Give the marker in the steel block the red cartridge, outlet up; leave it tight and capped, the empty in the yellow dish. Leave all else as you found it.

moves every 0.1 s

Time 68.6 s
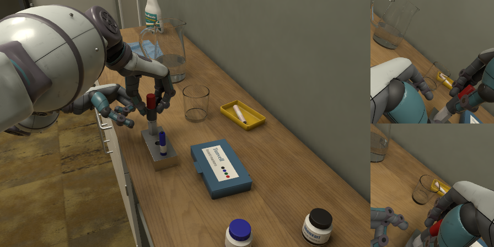C536 R475610420499600500589500546017t521539653i534575654m509577655e431541295 L463620427582538457454500411027t522475653i522409654m509446593e339666493

R500502501499545500500t501514497i499494499m499492497e502482541
R501502501499553500500t501515496i499494498
R501502501498558499500t501516496i499493498m500492497
R501502500498561500500
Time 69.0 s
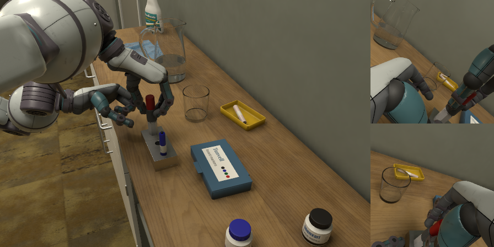C536 R476611420499600502597501476017t521539653i534575654m509577654e432535314 L463619427582538457454500411027t522475653i522409654m509446593e339666493

R500502500498562500500t501516495e500503566
R500502500498562500500e496502564
R500502501498562500500
R500502501498562501500e496517551
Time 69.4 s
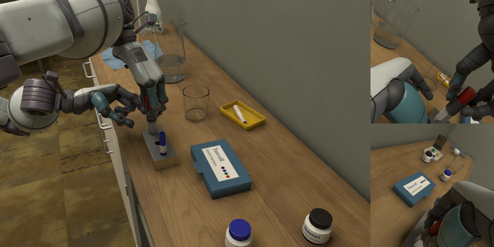C536 R476611420501600501543501410017t521539653i534575654m509577654e431537338 L463619427582538457454500411027t522475653i522409654m509446593e339666493

R500503500499561501500e492506547
R500503500499561501500e487494545
R499502500499562501500e488496535
R499502500499560501500e496508522
